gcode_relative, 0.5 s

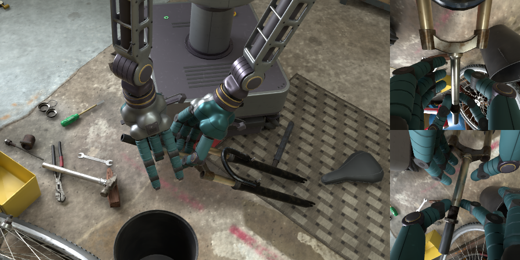R 568 -314 361, -5 14 -99, 98 19 -2, 19, tips 0 -24 232, 37 124 232, 0 24 235, -37 125 232. L 573 -220 315, 7 -50 -86, 99 -4 10, 47, tips 0 39 231, 37 -36 234, 0 -36 234, -37 -37 234. Camera 1372 -421 1402, -62 18 -76, 20 98 7

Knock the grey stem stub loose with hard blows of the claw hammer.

T1 G91 G1 X-0.2 Y-0.2 Z0.0 A0.0 B0.0 C0.0 S3.5
T2 G91 G1 X1.7 Y-10.9 Z-18.1 A0.0 B0.0 C0.0 S49.6
T2 M100 (thumb) 0.0 1.6 1.2
T2 M100 (index) 0.0 -1.5 0.1
T2 M100 (middle) 0.0 -1.5 0.1
